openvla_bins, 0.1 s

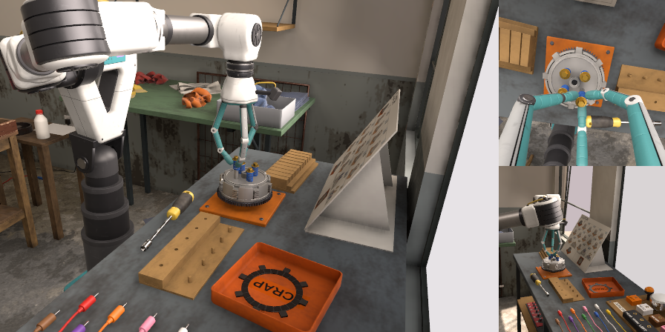R -31 -11 932, -5 92 40, -67 27 -69, 13, tips 0 -13 199, 11 7 199, -11 7 199. Base. Camera 482, 4 -92 -40

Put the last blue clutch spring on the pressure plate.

128 129 128 128 128 128 0 128 128 128 128 128 128 128 128 128 128 128 128
